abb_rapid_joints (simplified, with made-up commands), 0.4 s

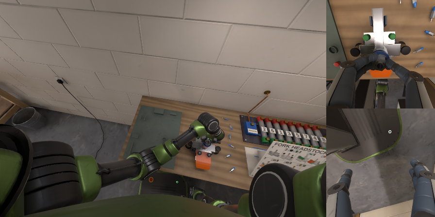R joints 21 -15 32 -3 -51 -1, 32 -207 537, 8 -3 -100, 95 -29 9, 126, tips 0 -75 146, 12 74 147, -12 74 147. L joints -54 20 86 30 -79 131, 364 -256 971, 1 0 -100, -25 -97 0, 19, tips 0 19 144, 12 -14 145, -12 -21 146. Torso joints 734. Base. Camera 102 3 1726, 53 5 -84, 8 -100 0
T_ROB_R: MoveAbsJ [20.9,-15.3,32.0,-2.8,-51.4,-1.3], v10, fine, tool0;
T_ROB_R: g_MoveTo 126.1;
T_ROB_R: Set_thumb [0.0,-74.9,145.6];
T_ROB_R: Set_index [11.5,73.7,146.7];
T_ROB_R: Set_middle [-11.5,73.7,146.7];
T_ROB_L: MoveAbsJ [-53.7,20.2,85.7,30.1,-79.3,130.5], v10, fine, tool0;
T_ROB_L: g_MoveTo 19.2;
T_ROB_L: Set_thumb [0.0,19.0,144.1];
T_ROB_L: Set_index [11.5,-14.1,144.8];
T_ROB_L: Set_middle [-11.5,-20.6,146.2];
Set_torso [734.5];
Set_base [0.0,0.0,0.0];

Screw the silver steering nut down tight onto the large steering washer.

T_ROB_R: MoveAbsJ [20.5,-15.3,31.9,-2.5,-51.4,-1.2], v10, fine, tool0;
T_ROB_R: Set_thumb [0.0,-74.8,145.6];
T_ROB_L: MoveAbsJ [-53.9,20.1,87.0,29.9,-80.2,131.4], v20, fine, tool0;
T_ROB_L: g_MoveTo 19.8;
T_ROB_L: Set_thumb [0.0,20.7,144.1];
T_ROB_L: Set_index [11.5,-15.5,145.0];
T_ROB_L: Set_middle [-11.5,-22.3,146.3];
Set_base [0.0,0.1,0.0];
